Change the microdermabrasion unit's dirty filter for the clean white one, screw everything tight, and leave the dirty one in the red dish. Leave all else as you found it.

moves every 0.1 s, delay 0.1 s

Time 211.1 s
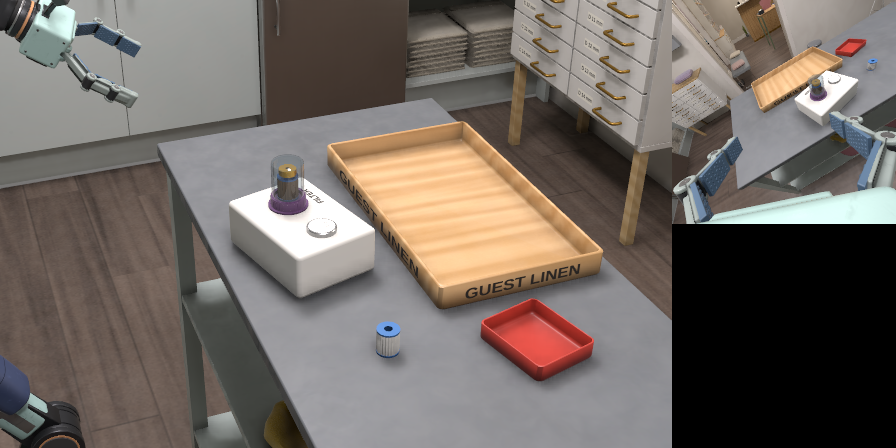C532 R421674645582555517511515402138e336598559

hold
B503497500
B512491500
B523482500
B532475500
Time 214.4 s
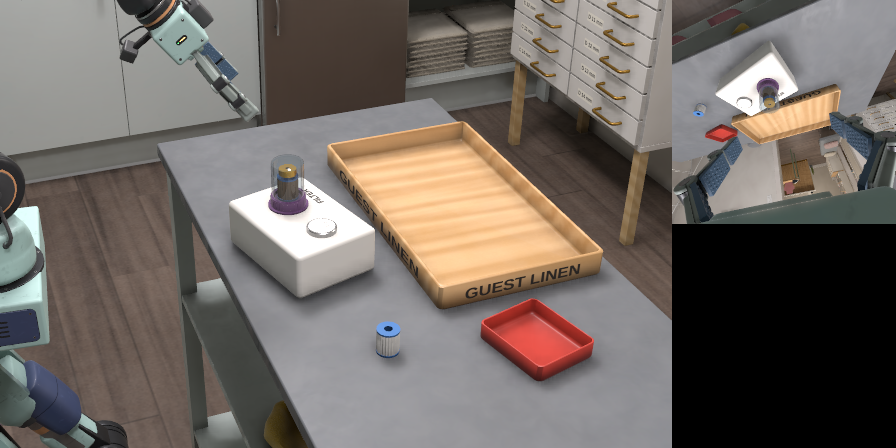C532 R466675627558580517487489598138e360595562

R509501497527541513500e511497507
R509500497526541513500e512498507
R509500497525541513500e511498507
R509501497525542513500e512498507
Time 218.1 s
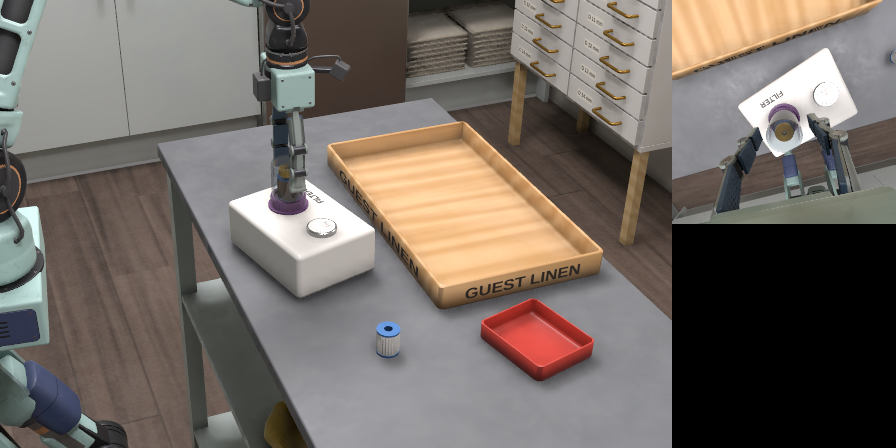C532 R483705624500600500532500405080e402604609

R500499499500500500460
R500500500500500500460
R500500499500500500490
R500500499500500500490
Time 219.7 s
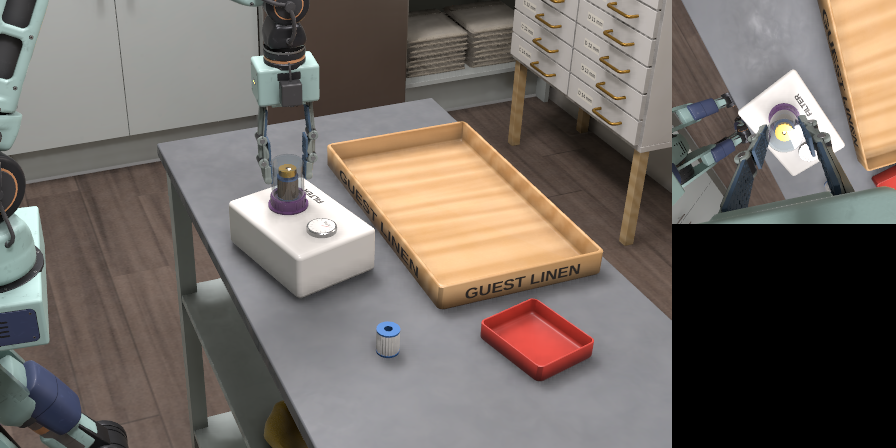C532 R482704624501600500590499544051e404601599

R500500499500446501500
R500500499500445501500
R500500499500445501500
R501500499500444501500
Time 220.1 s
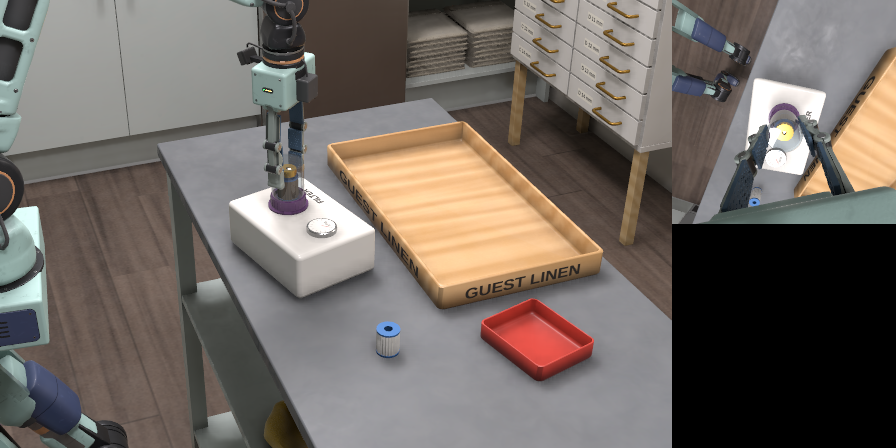C532 R482704624501600501538499593051e405601596

R501500499500445501500
R501500499500445500500
R501500499500446500500
R501500499500445500500e502500497
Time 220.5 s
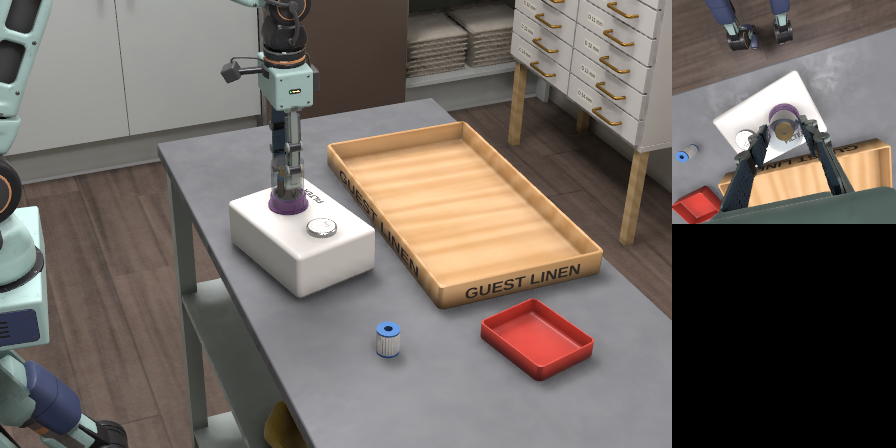C532 R482704623500600500456500590051e407601593

R501500499500445500500
R501500499501445501500
R502500499501446501500
R501500500501445501500
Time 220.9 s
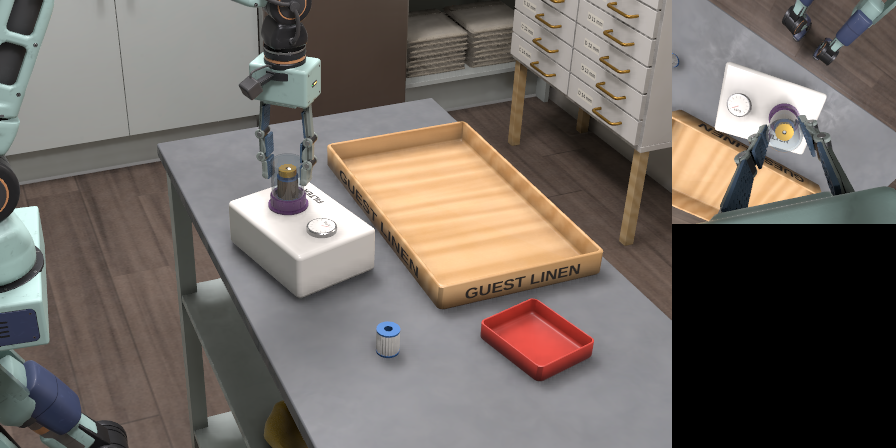C532 R482704623500600500404500527051e408601591

R501500500501445501500
R501500500500445501500
R501500500500445501500
R501500500500445501500
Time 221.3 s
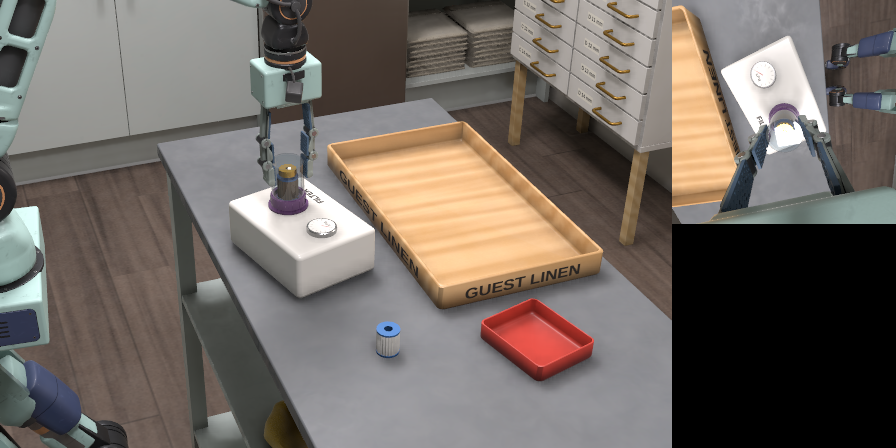C532 R483704623501600500415501447051e409601588

R501500501500445501500
R501500501500445501500
R501500501500445501500
R500500501500449501500
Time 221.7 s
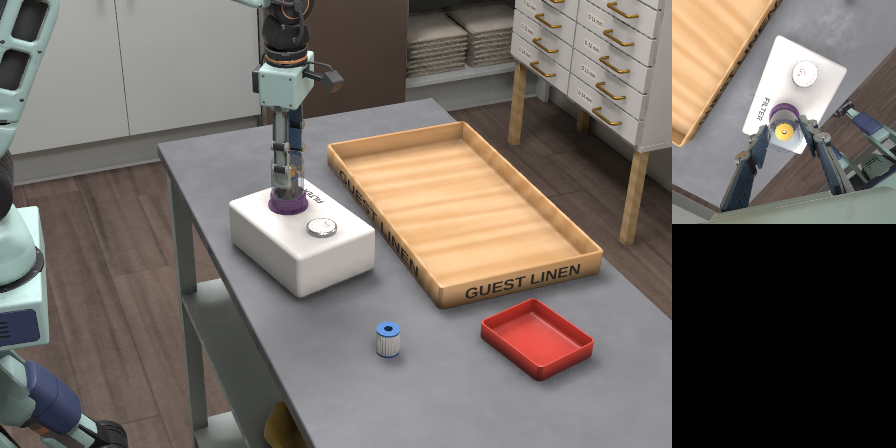C532 R483704624501600500483501401051e411601585

R500501500500469500500
R500501500500489500500
hold
R500501500500500500500
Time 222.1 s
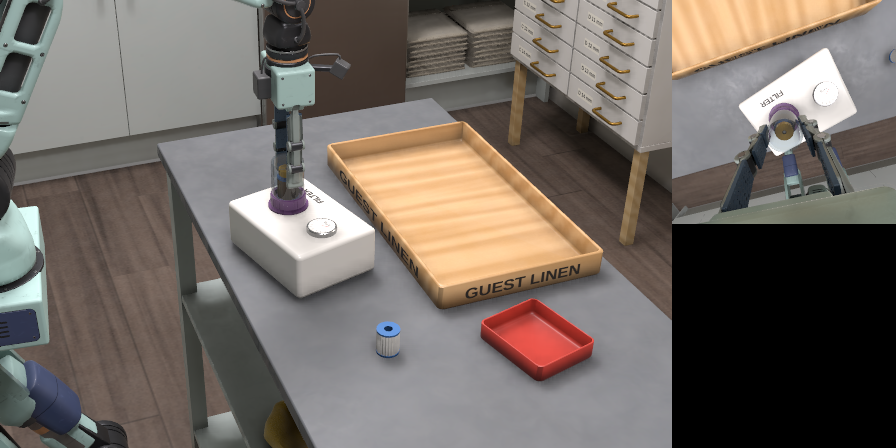C532 R483704624500600500532500405051e412602584

R500501500500500500517
hold
R500500500
hold
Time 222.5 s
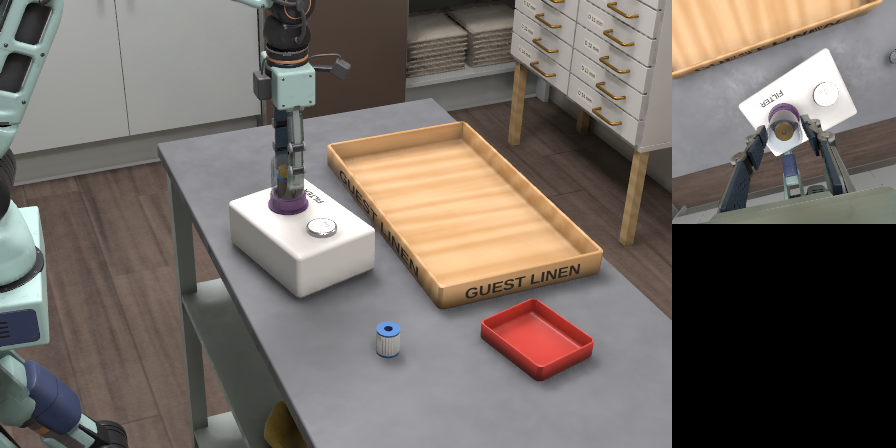C532 R483704624500600500532500405069e412602584

R500500500500504500500
R500500500500523500500
R500500500499544500500e496499509
R499500500499553500500
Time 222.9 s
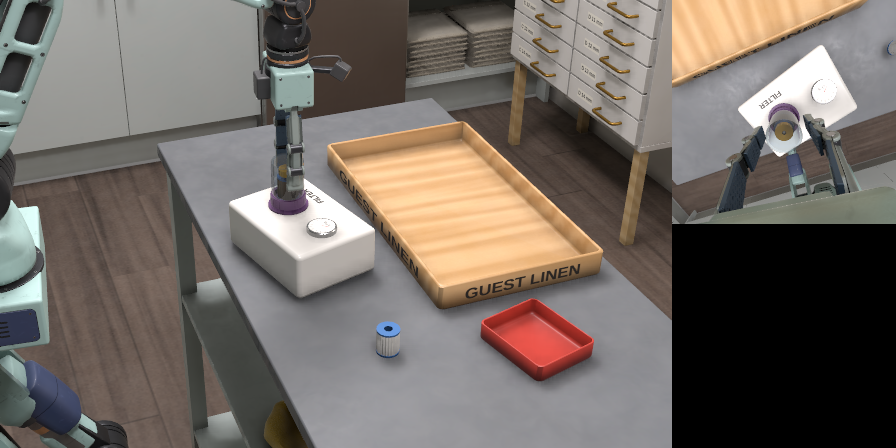C532 R483704624500600500517500402068e412601584

R499500500499554500500
R500500499499555500500
R500500500500555499500
R499500500500555499500
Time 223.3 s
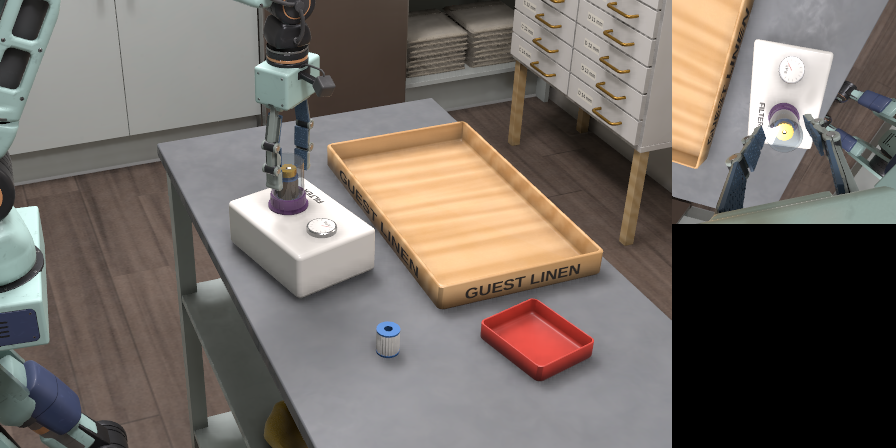C532 R483704624500600500440500420068e410601588

R499500499499556500500
R500500500499556500500
R500500500499554500500
R499500500500555500500
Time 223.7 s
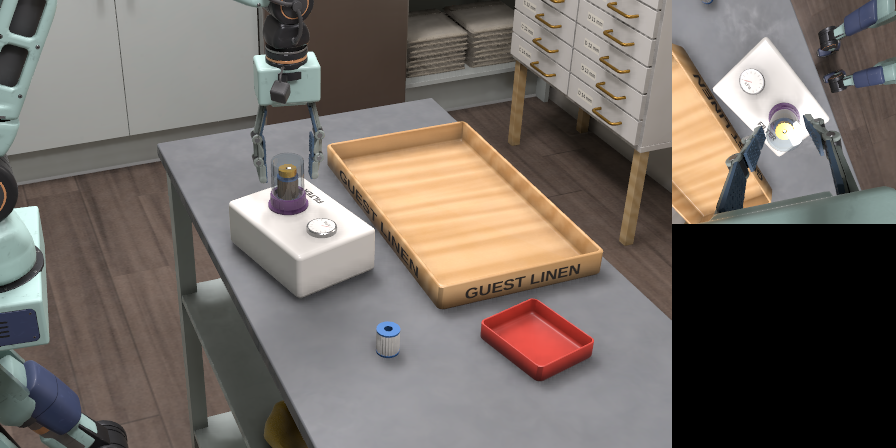C532 R483704624500600500400500492068e409601590

R500500500500554500500
R500500500499555500500
R500500500499555500500
R500500500499554499500
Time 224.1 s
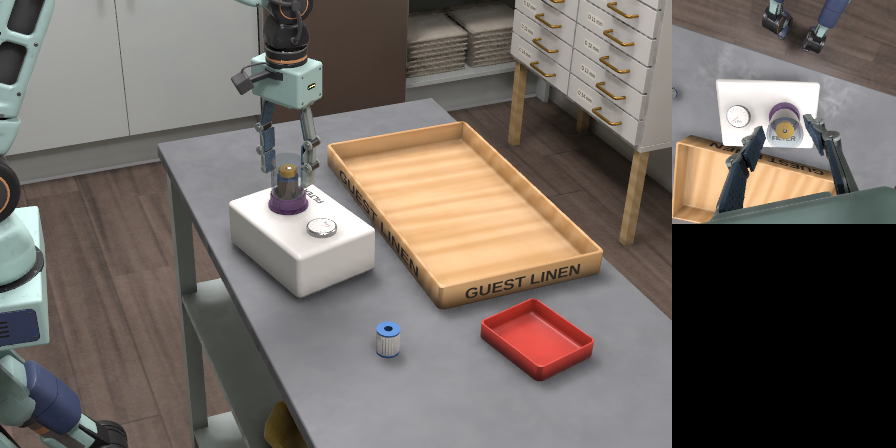C532 R482704624500600500427500569068e408601593

R500500500500555499500
R500500500500555500500
R500500500500554500500
R500500500499555500500
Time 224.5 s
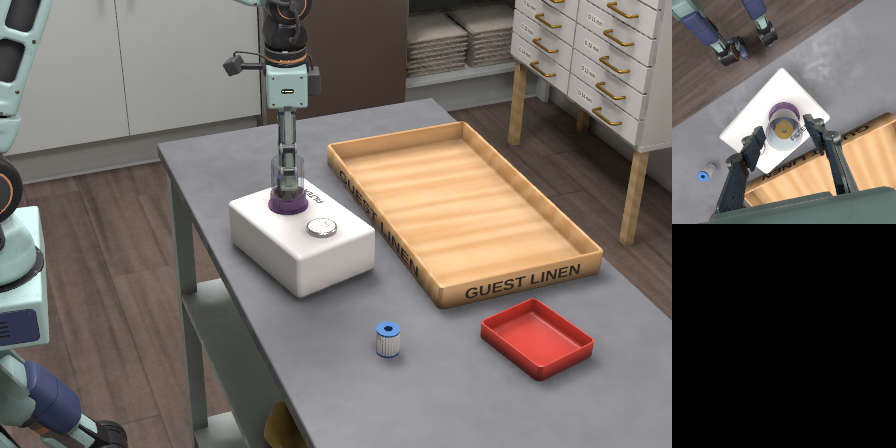C532 R482704623500600500502500600068e406601595

R500500500499554500500e496502510
R500500500500555499500
R500500501500555499500
R500499500499555500500
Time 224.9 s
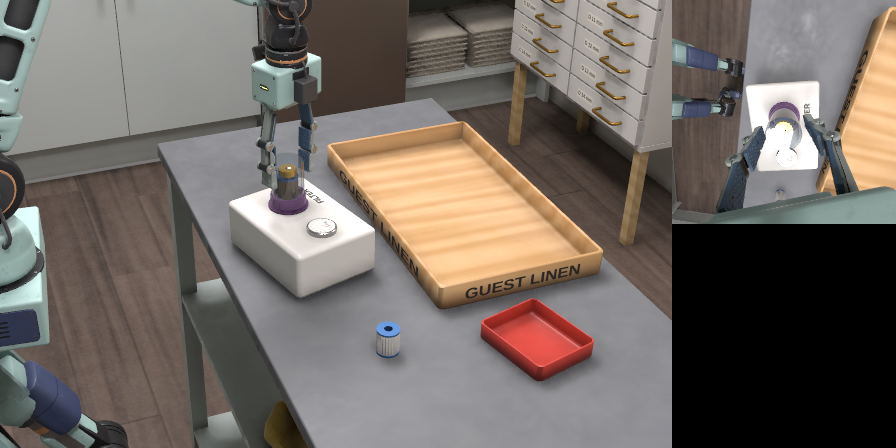C532 R482704624500600500576500566068e405602599

R500500500499554500500
R500500500500555499500
R500500500500555499500
R500500500500555500500
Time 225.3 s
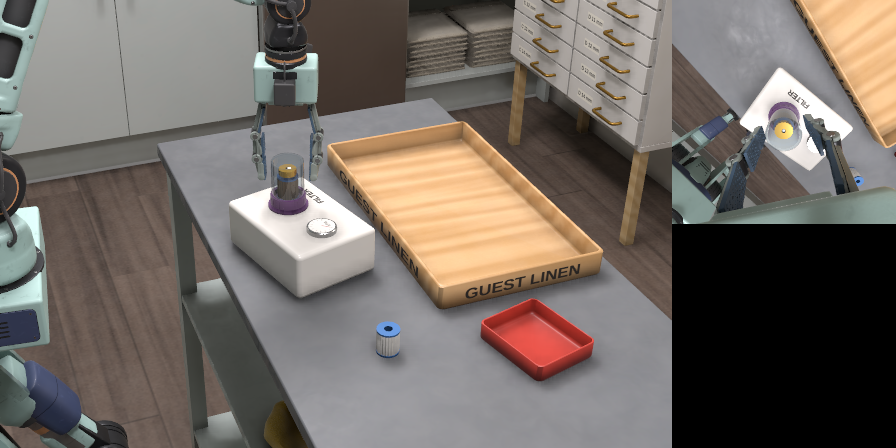C532 R482704624500600500599500487068e403602602

R500500500500555500500
R500500500499554500500
R500500500499551500500
R500500501500532500500
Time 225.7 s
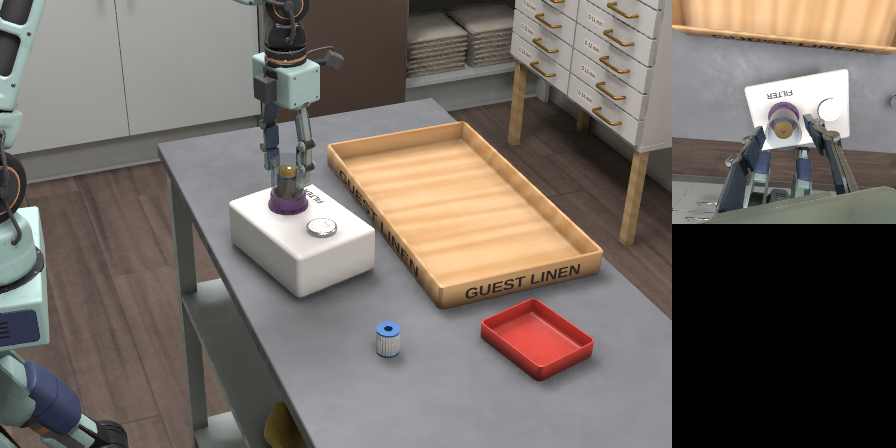C532 R482704624500600500548500412068e402604607

R500500500
hold
hold
R500500500500500500460
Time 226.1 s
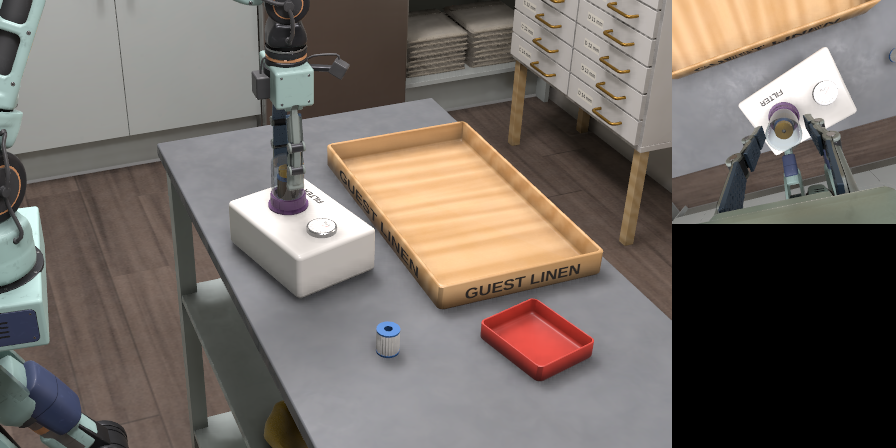C532 R482704624500600500532500405068e402604608

R500500499500500500460
R500500500500500500460
R500500500500500500460
R500500500499500500490
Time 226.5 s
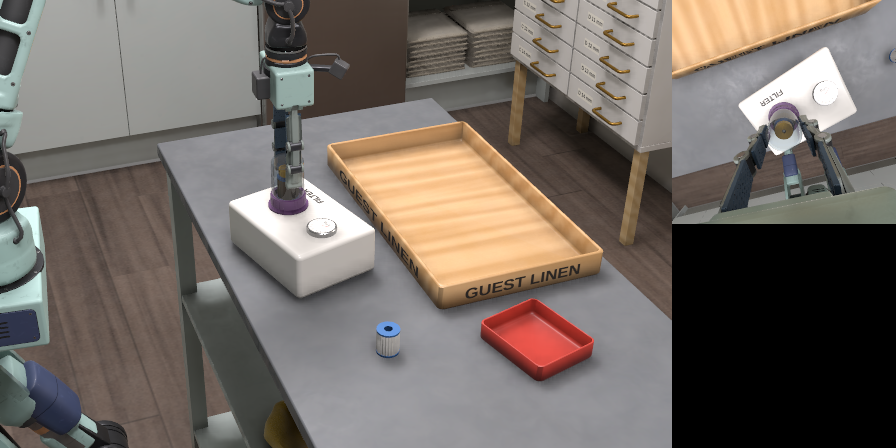C532 R482704624500600501532501405052e402604608

R500500500499500500490
R500500500500496500490
R500500500500477500500
R500500500500456500500
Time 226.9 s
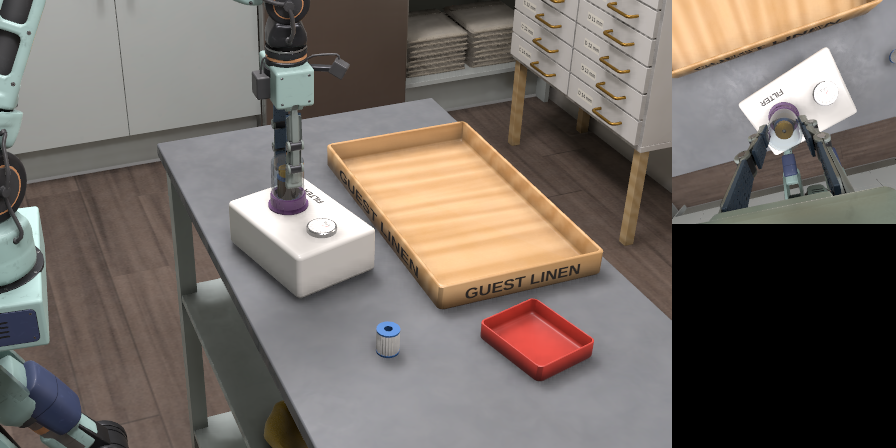C532 R482704624500600500534500406051e402604608

R500500500500447500500
R500500499500445500500
R500500499500445500500
R501500499501445501500
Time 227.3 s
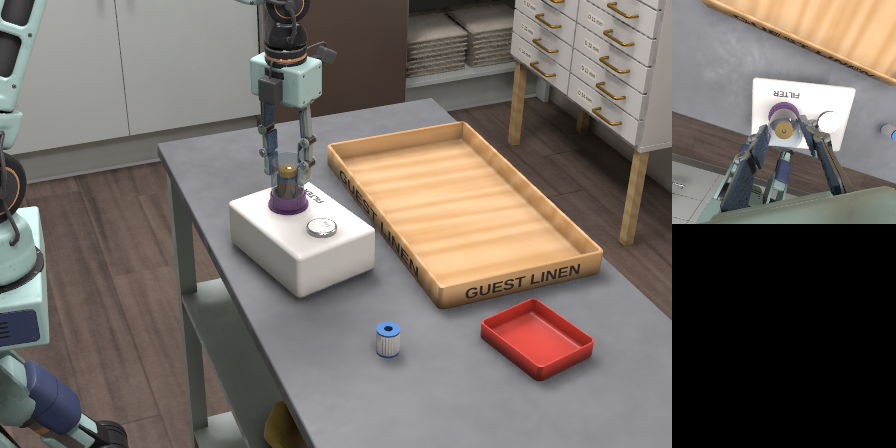C532 R482704624500600500589500454051e403602603

R501500499501445501500
R501500499501445501500e503499495
R501500499500444501500
R501500499500445501500
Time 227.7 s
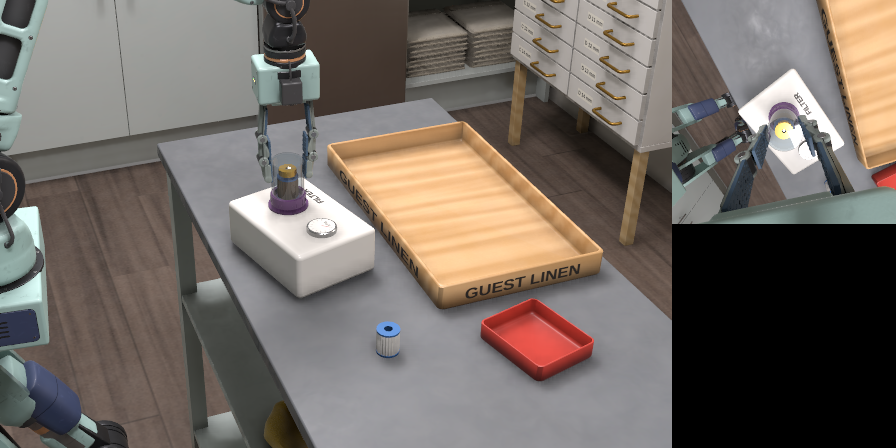C532 R482704624501600500594499534051e404602600

R501500499500446501500
R501500499500445501500
R501500499500446501500
R501500500500445501500
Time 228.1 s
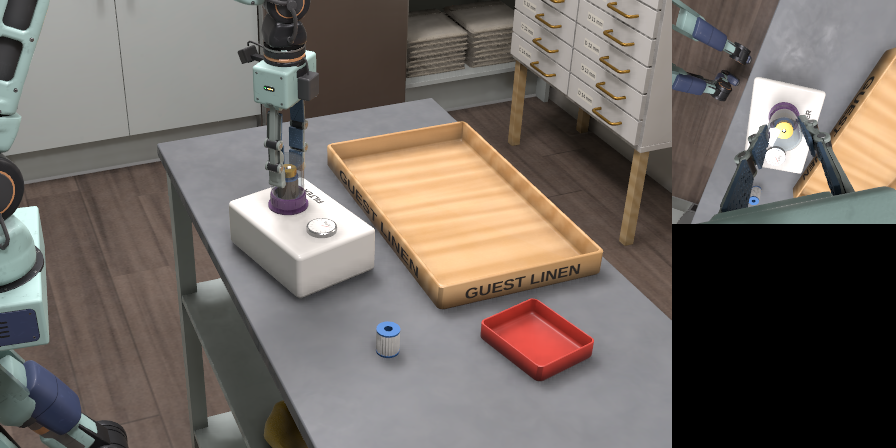C532 R482703624501600500537499593051e405601596

R501500500500444500500
R501501500500445500500
R501501500500445500500
R501501500500445500500
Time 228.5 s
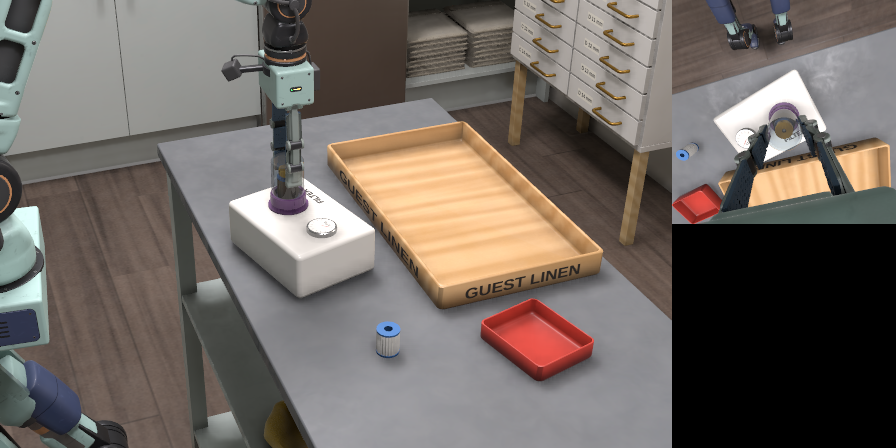C532 R482703624500600500447500585051e407601593

R501501500500445501500
R501501500500446501500
R501501500501445501500
R501501500501446501500
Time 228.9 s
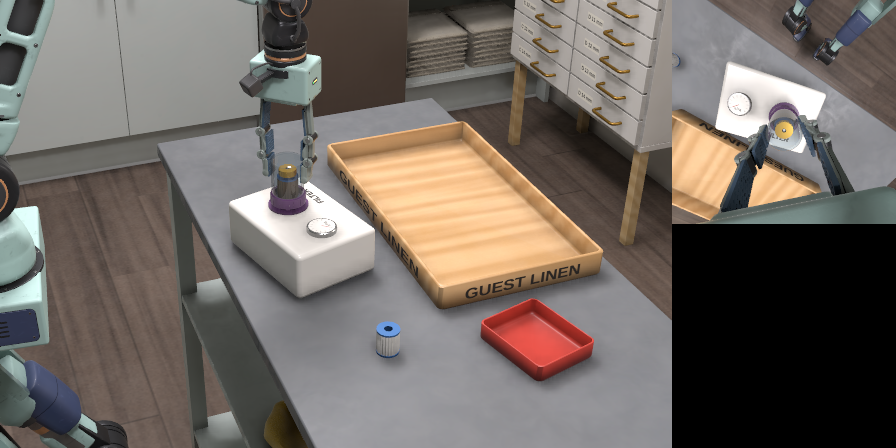C532 R482703624500600499404501527051e408601591

R501501500501445501500
R501501500501445501500
R500501500500444501500
R500501500500445501500e503501498
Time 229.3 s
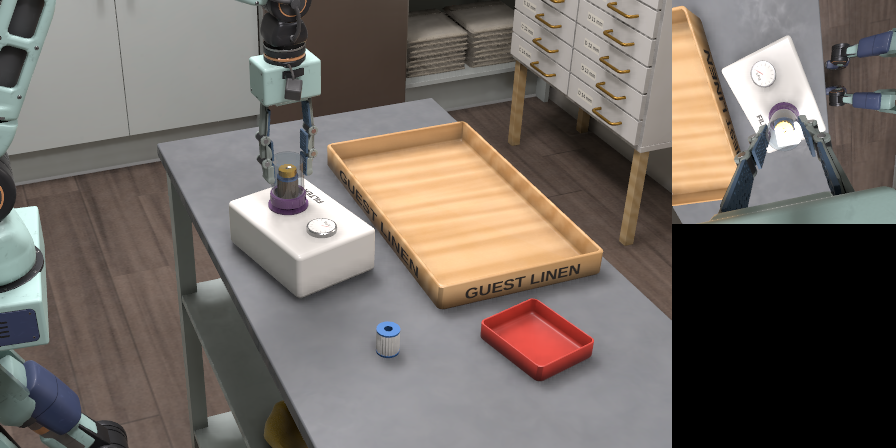C532 R482703624501600500422501438051e409601587

R500501500500446501500
R500501500500445501500
R500501500500445501500
R500501500500448501500
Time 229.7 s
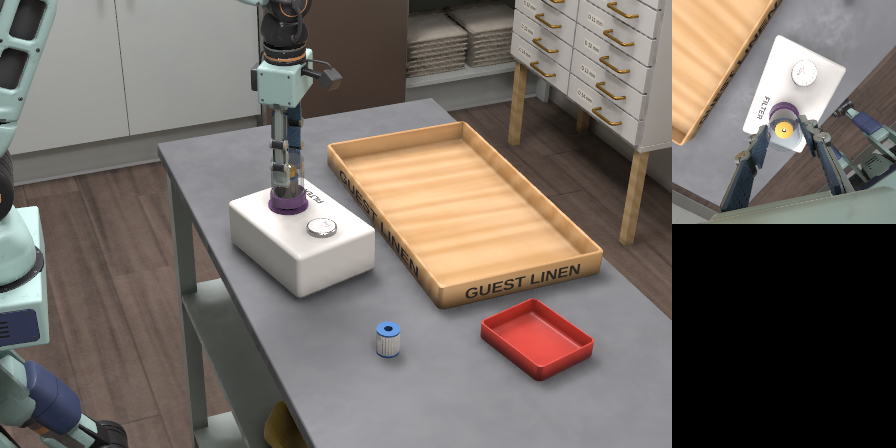C532 R482703624501600501483501402051e410601586

R500501499500468501500
hold
R500501499500498500500
hold
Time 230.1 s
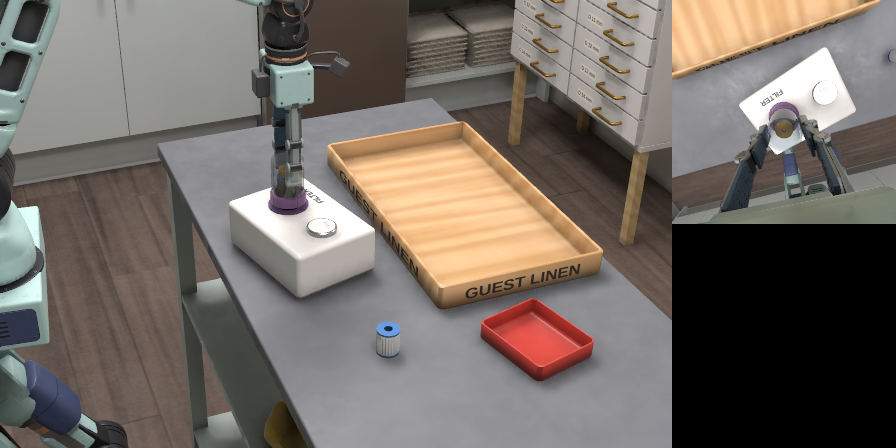C532 R482703624500600500532500405051e411601584

hold
R500501499500501500517
hold
hold
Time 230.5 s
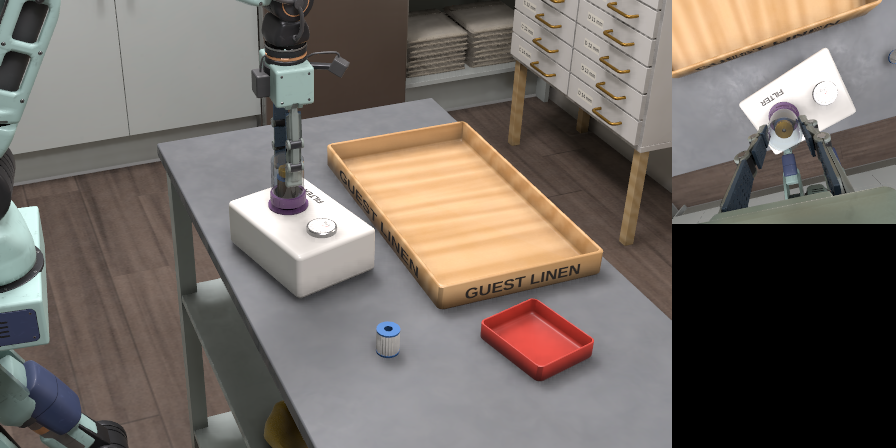C532 R482703624500600500532500405054e411601584

R500500501
R500500501500504500500
R500500500499523500500
R500500500499544500500
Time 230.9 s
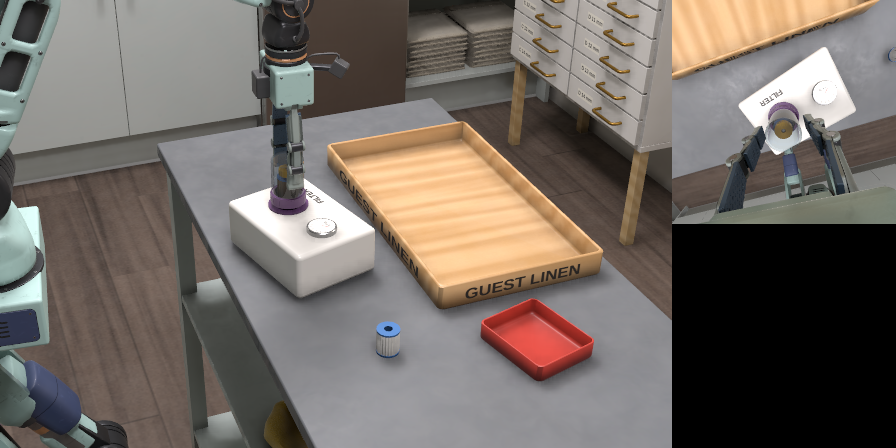C532 R482703624500600500529500404068e411601584

R500500501500553500500
R500499501500554500500
R500500500499556500500
R500500500499555499500
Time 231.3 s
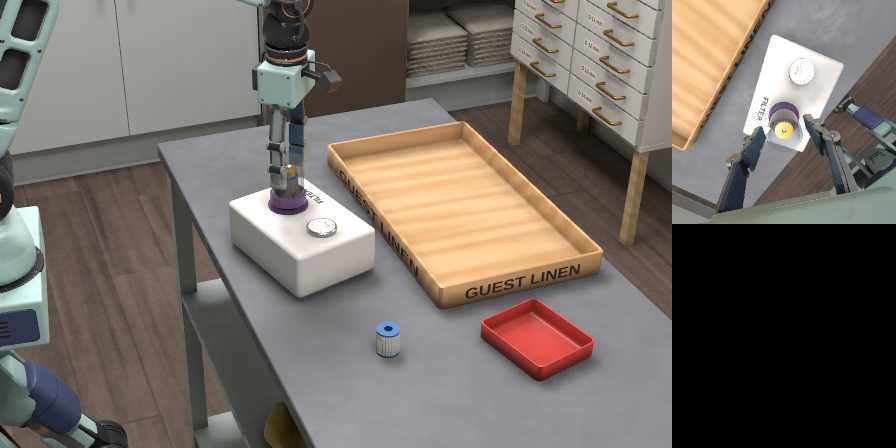C532 R482703624500600500457500410068e410601587

R500500500499554499500
R500500500500555500500
R500500500500555500500
R500500500499555500500
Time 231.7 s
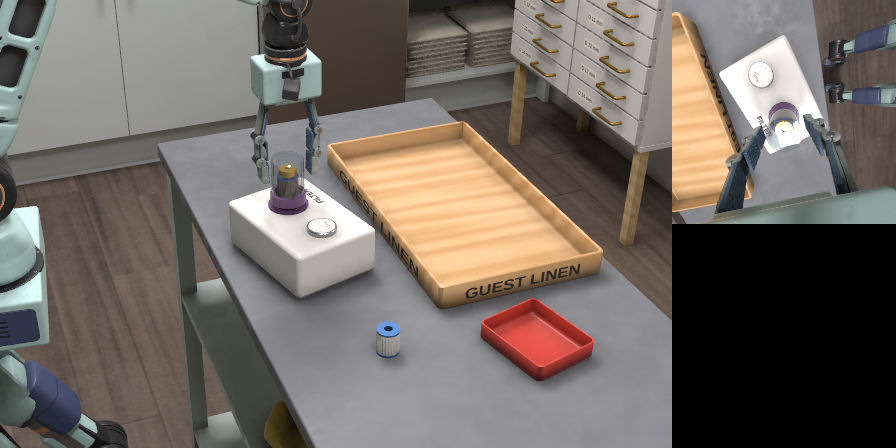C532 R482703624500600500402500481068e408601590

R500500500499555500500
R500500500500556500500
R500500500500555500500
R500500500499554500500
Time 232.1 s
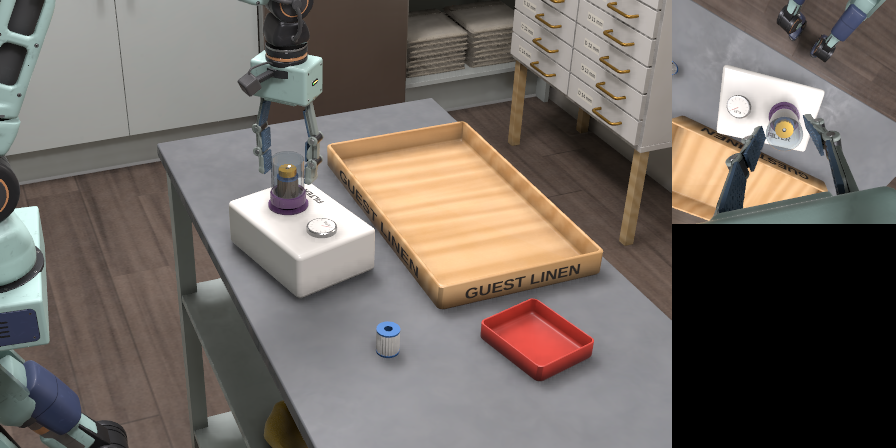C532 R482703624500600500415500552068e408601592

R500500500499555500500
R500500500499555499500
R500500500500555499500e495500509
R500500500500554500500
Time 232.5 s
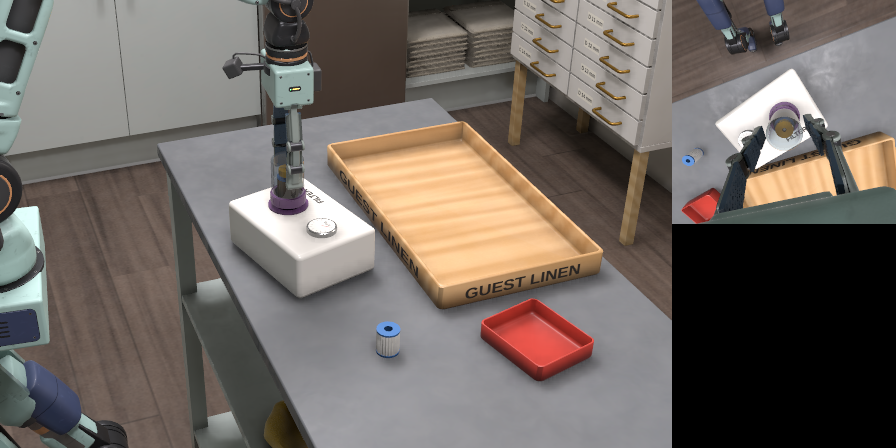C532 R482703624500600500482500598068e407601594

R500500500499554500500
R501500500499556500500
R500500501500556499500
R500500500500555499500
